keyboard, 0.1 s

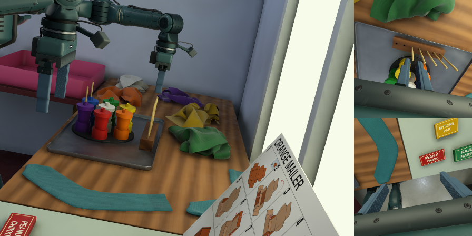R -199 259 909, 0 100 0, -4 0 -100, 110. L 3 336 1510, -1 100 0, -2 0 -100, 14. Base. Camera 1292, 5 27 96, 98 -18 0

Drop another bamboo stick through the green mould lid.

L> f3
